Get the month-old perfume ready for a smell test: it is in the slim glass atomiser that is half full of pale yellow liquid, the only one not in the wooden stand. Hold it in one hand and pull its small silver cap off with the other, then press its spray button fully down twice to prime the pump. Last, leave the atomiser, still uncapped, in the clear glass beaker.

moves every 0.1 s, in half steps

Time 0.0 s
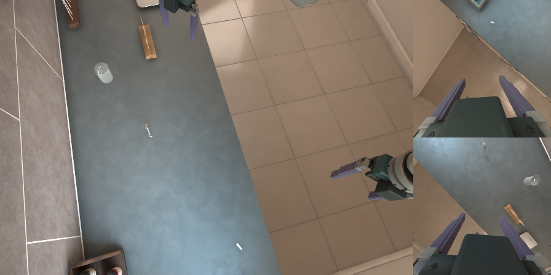C571 R489653382500600500413500550080e486593437 L591638270500600500413500550080e631578308

R500500500500500500464
R497500495498500501500
R494498490493498502500
R487496478484496506500
R480494468475494508500
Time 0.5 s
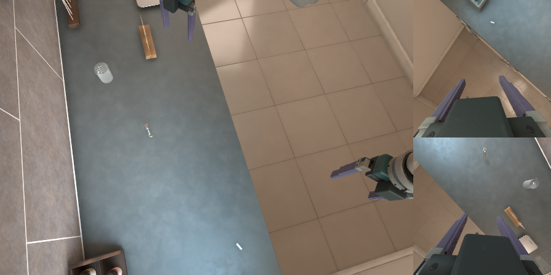C571 R488652380498600495412501548064e486592438 L591638270500600500413500550080e631578308

R476494458468492510500
R473492454466490512500
R473492452466490512500
R471490451464492511500
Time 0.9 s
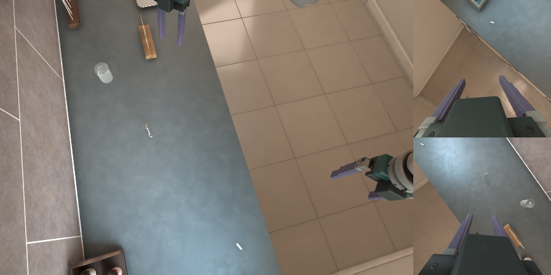C571 R483651371491596473409504542044e488590443 L591638270500600500413500550080e631578308

R473490454464492511500
R471488453463492513500
R473488454465492514500
R473488454465490514500
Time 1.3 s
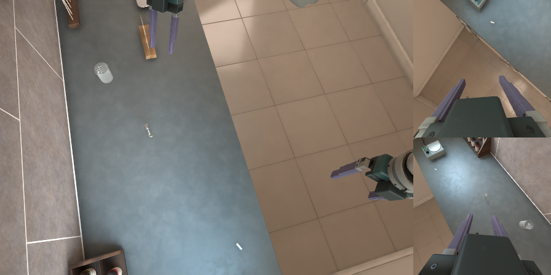C571 R477649362486585450407506536044e492591447 L591638270500600500413500550080e631578308

R473488454466490512500
R474488456464492511500
R476486457464492511500
R476486457463492513500
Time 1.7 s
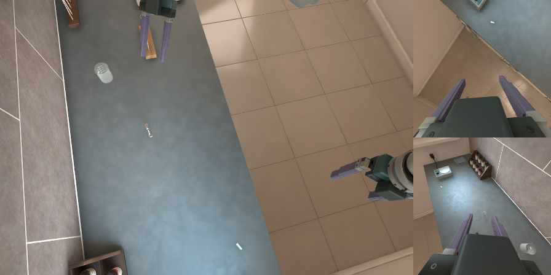C571 R472646353484569430404505528044e494593448 L591638270500600500413500550080e631578308

R475486454465490514500
R474486456466490512500
R474484458466492512500
R476484458466492512500
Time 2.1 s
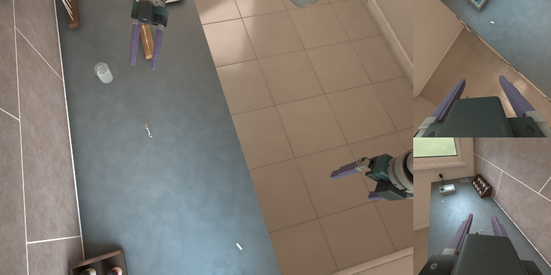C571 R467643344483549414402503521044e491593444 L591638270500600500413500550080e631578308

R482488466471494509500
R483490477480496507500
R492494490489498503500
R497496495
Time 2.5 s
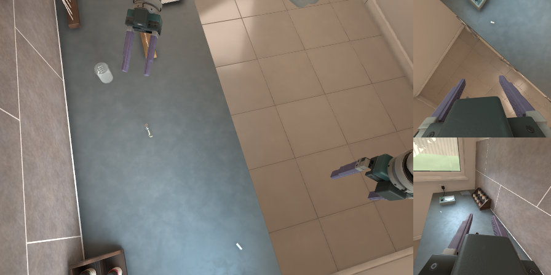C571 R463641339484534407401500517044e486591439 L591638270500600500413500550080e631578308

hold
hold
R500500500
R500506500 L500506500
R500514500e498512499 L500514500e500514500
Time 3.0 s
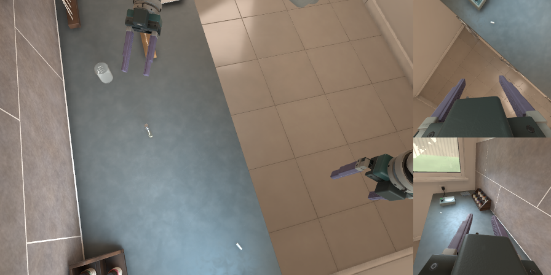C571 R463642339484534407401500517044e486591439 L591639270500600500413500550080e631578308

R500522500e498522499 L500522500e500524500
R500532500e499532502 L500530500e500534500
R500538500e500538500 L500538500e500538500
R500548500e501544498 L500548500e500544500
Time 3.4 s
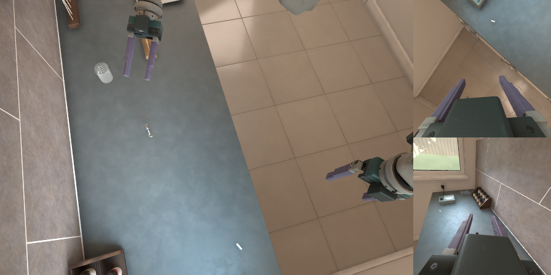C571 R463648339484534407401500517044e486597439 L591645270500600500413500550080e631584308

R500554500e499548496 L500554500e500548500
R500552500e501548498 L500552500e500548500
R500550500e501548498 L500550500e500548500
R500546500e500546500 L500544500e500546500
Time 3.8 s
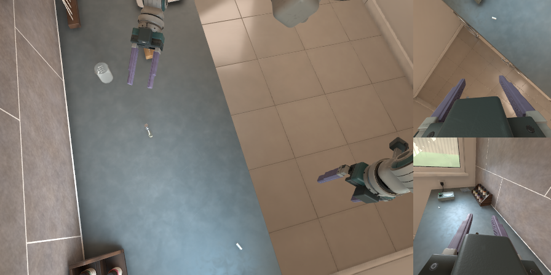C571 R464658339484534407401500517044e486607438 L591656270500600500413500550080e631594308

R500544500e500544500 L500544500e500544500
R500544500e500544500 L500544500e500544500
R500542500e500544500 L500542500e500544500
R500544500e500546500 L500544500e500546500
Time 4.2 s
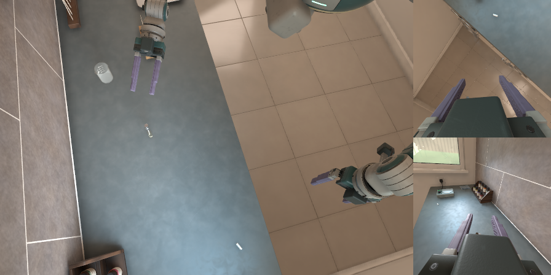C571 R463667339484534407401500517044e486616438 L591664270500600500413500550080e631603308

R500546500e500546500 L500548500e500546500
R500546500e500546500 L500546500e500544500
R500546500e500546500 L500546500e500544500
R500544500e500544500 L500542500e500544500
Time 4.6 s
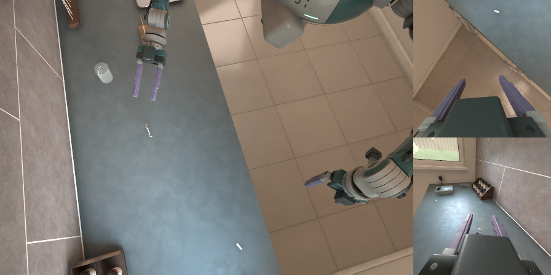C571 R464676339484534407401500517044e486625438 L591674270500600500413500550080e631612308

R500544500e500544500 L500542500e500544500
R498544499e500544500 L498544499e500544500
R500548500e500546500 L500548500e500546500
R500544500e500546500 L500546500e500546500
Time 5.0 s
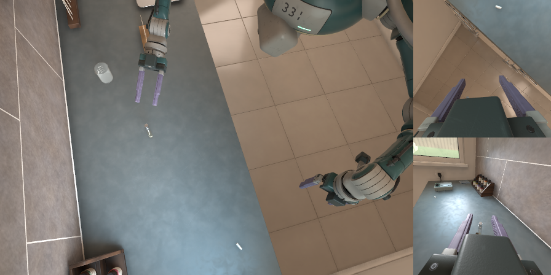C571 R463686339484534407401500517044e486634438 L591683270500600500413500550080e631621308

R500542500e500544500 L500542500e500544500
R500544500e500544500 L500544500e500544500
R500544500e500544500 L500544500e500544500
R500542500e500544500 L500542500e500544500
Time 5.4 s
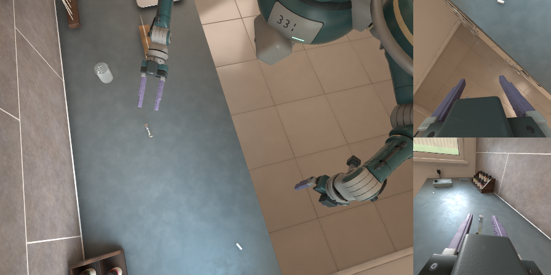C571 R463694338484534407401500517044e486643438 L591692270500600500413500550080e631630308

R500544500e500544500 L500542500e500544500
R500544500e500544500 L500544500e500544500
R500544500e500544500 L500544500e500544500
R500544500e500544500 L500544500e500544500
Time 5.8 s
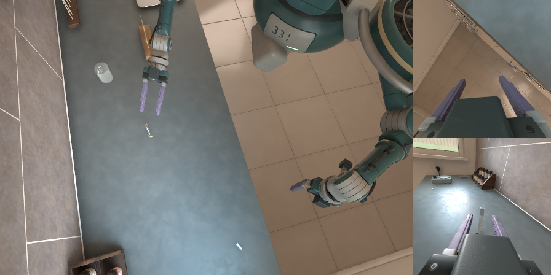C571 R463703338484534407401500517044e486652438 L591701270500600500413500550080e631639308

R500542500e500542500 L500542500e500544500
R500538500e499540502 L500538500e500540500
R500530500e498538506 L500530500e502536499
R500522500e501530504 L500522500e502528499
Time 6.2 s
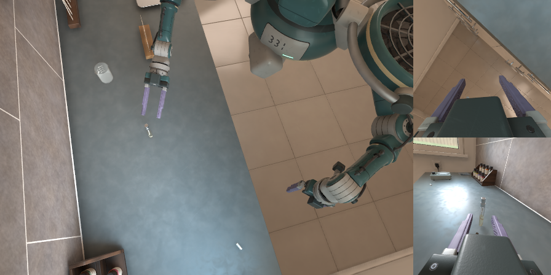C571 R464711338484534407401500517044e486660439 L591708270500600500413500550080e631647308

R500512500e499516502 L500512500e500516500
Re500504500
hold
hold
hold
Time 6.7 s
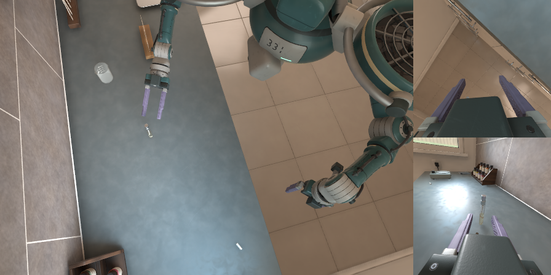C571 R464712338484534407401500517044e486662439 L591710270500600500413500550080e631649308

R497500487500500500490 L500502500500500500460
R495500472 L500502500500500500460
R492500452 L500500500500500500460
R492502444
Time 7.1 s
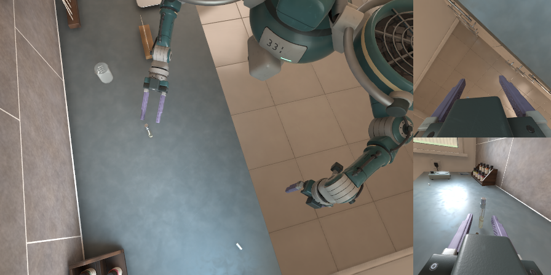C571 R463712333484534407401500517043e485664435 L591710270500600500413500550078e631649308

R491502446 L500500500500500500460
R494502459 L500500500500500500460
R497500479 L500500500500500500467
hold
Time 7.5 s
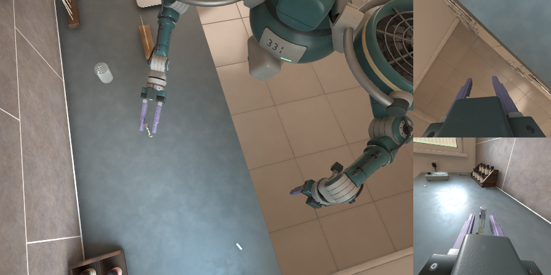C571 R461713325484534407401500517034e484667428 L591710270500600500413500550042e631649308

hold
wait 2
R500500500500500500466
hold
hold
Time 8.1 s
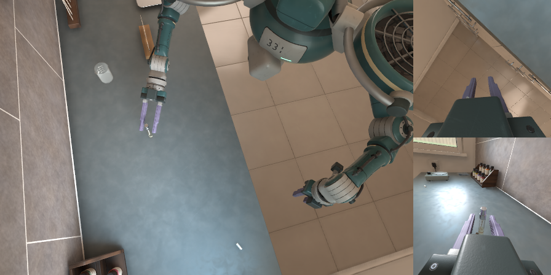C571 R461712325484534407401500517034e484667428 L591710270500600500413500550027e631649308

hold
hold
hold
hold
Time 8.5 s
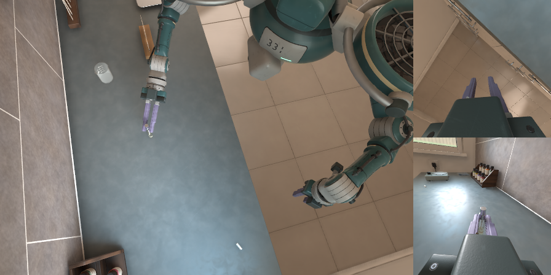C571 R461712325484534407401500517014e484667428 L591710270500600500413500550027e631649308

hold
R500498500 L498500501
R500486500500498500500 L486498507498504501500
R507468498500494500500 L469494515497508505500
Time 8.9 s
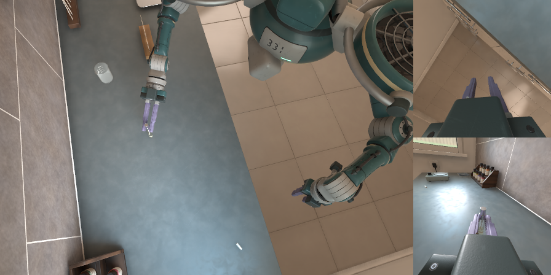C571 R461711325485534407401500516013e484666428 L589709270499600499414500551027e631649308

R526442486500484500500 L439490527493512511500
R548430473500474500500 L415484540490516516500
R572450463500472500500 L401480546487520517500
R586478456500472500500 L396480549487522517500
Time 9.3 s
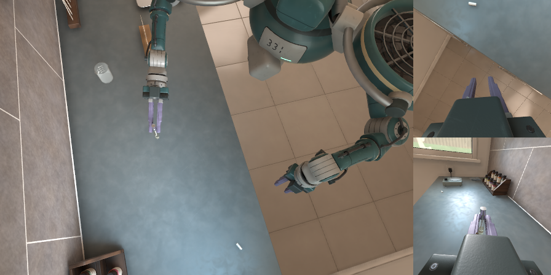C571 R472700319500535406400500500013e478658427 L572706278489599492421496561027e630651308

R581498461500478500500 L398480550487524517500
R553498473500484500500 L396480549487524519500
R528502489500492500500 L396480549487522519500
R509500496 L396480549487522517500e451504497
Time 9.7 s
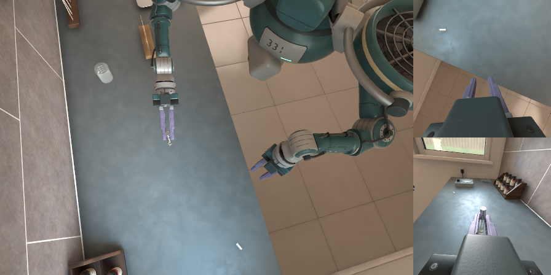C571 R481700314509534406400500491013e477658421 L551702289475596486432493573027e622653308

L396478551487522517500
L394478551487522519500
R500500500 L396478551487522519500
L396478551487522519500
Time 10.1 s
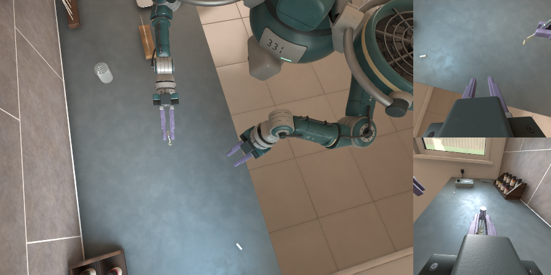C571 R482700314509534406400500491013e477658421 L530697299461590482445493583027e610654308

L396476551487524519500
L398476550485522519500
L396476551485522519500
L396478551487522517500
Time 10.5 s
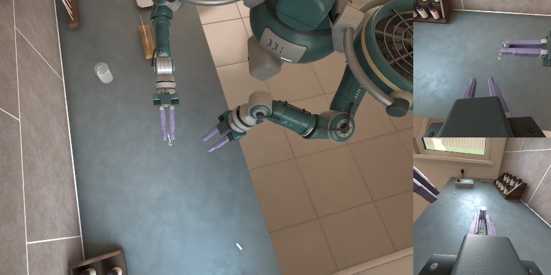C571 R482700314508534406400500491013e477658422 L509693310447583481460496591027e597655312

L398478550487522517500
L407478548487520517500e443490526
L428482537490516514500
L450488524493512511500
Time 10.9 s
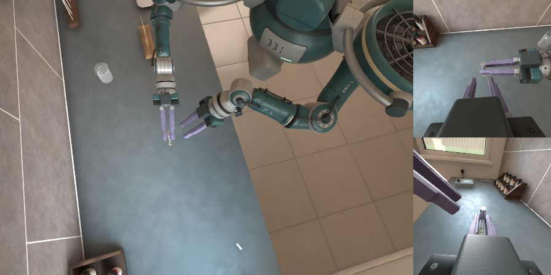C571 R481700314508534406400500491013e477658422 L493689319437576482472499596027e585653317

L477494510
hold
hold
hold
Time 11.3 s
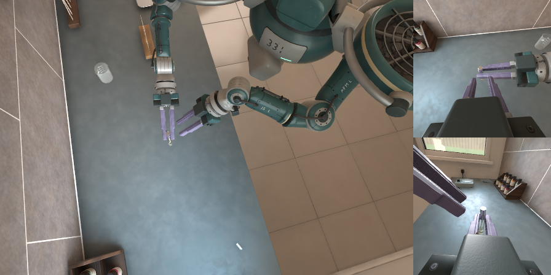C571 R482700314509534406400500491013e477658422 L491688320435574483474500596027e583653319

L500502500
hold
hold
hold
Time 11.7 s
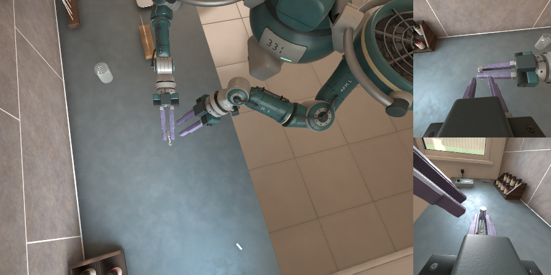C571 R482700314509534406400500491013e477658422 L491689320435574483474500596027e583653319

L487504495
L472508488
L460512487
L458514487
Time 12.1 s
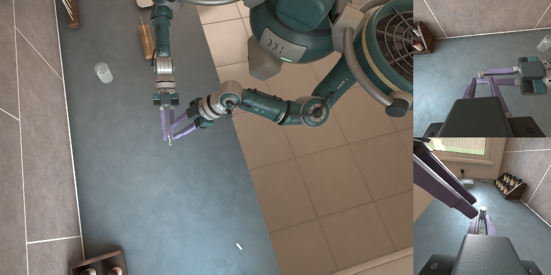C571 R482700314508534406400500491013e477658422 L485691318436575483474499596027e579652321

L462514488
L468510489
L483506493
hold
